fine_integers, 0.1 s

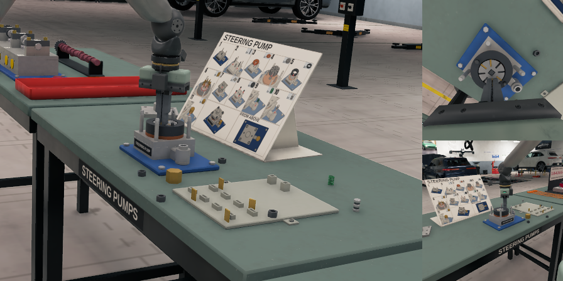R 545 18 91, 0 0 -100, 69 -72 0, 1. Base. Camera -196 -1389 460, 51 82 -25, 86 -51 7
54471,1837,9079,29128,11726,48,145,0,0,0

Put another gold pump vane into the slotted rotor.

54471,1836,9080,29130,11722,54,1445,0,0,0
